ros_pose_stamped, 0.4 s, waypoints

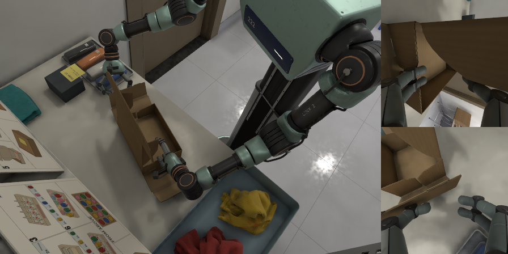R 491 -325 78, 16 62 -77, 93 -35 -9, 46, tips 0 -32 130, 12 31 131, -12 31 131. L 435 0 107, 5 -88 -47, 2 -47 88, 67, tips 0 43 142, 12 -41 143, -12 -41 144. Base. Camera 651 416 1080, -33 -40 -86, -88 45 12
right_pose: {position: {x: 0.4905, y: -0.3253, z: 0.0785}, orientation: {x: -0.780, y: -0.523, z: -0.256, w: 0.228}}
right_gripper: {position: 0.0458}
right_thumb: {thumb_x: 0.0000, thumb_y: -0.0322, thumb_z: 0.1298}
right_index: {index_x: 0.0115, index_y: 0.0309, index_z: 0.1309}
right_middle: {middle_x: -0.0115, middle_y: 0.0305, middle_z: 0.1306}
left_pose: {position: {x: 0.4347, y: -0.0004, z: 0.1072}, orientation: {x: 0.858, y: 0.023, z: 0.015, w: 0.513}}
left_gripper: {position: 0.0667}
left_thumb: {thumb_x: 0.0000, thumb_y: 0.0425, thumb_z: 0.1424}
left_index: {index_x: 0.0115, index_y: -0.0412, index_z: 0.1435}
left_middle: {middle_x: -0.0115, middle_y: -0.0413, middle_z: 0.1436}
base: {forward: 0.0000, left: 0.0000, turn_left: 0.000}

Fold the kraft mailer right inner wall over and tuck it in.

right_pose: {position: {x: 0.4859, y: -0.2891, z: 0.0824}, orientation: {x: -0.847, y: -0.378, z: -0.247, w: 0.280}}
right_gripper: {position: 0.0451}
right_index: {index_x: 0.0115, index_y: 0.0310, index_z: 0.1308}
right_middle: {middle_x: -0.0115, middle_y: 0.0307, middle_z: 0.1302}
left_pose: {position: {x: 0.4343, y: 0.0000, z: 0.1020}, orientation: {x: 0.856, y: 0.022, z: 0.015, w: 0.516}}
left_gripper: {position: 0.0783}
left_thumb: {thumb_x: 0.0000, thumb_y: 0.0420, thumb_z: 0.1423}
left_index: {index_x: 0.0115, index_y: -0.0556, index_z: 0.1434}
left_middle: {middle_x: -0.0115, middle_y: -0.0503, middle_z: 0.1439}
base: {forward: 0.0000, left: 0.0002, turn_left: 0.000}
